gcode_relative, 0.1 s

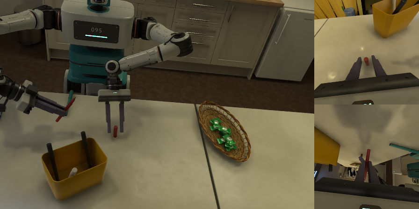R 541 -90 1013, -11 84 -53, -99 -14 -1, 12. L 552 120 941, 70 11 -71, 16 -99 0, 40. Camera 1456 103 1855, -76 14 -64, 6 99 15

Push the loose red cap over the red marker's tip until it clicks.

T1 G91 G1 X0.4 Y0.0 Z0.4 A0.4 B0.1 C-0.4 S2.2
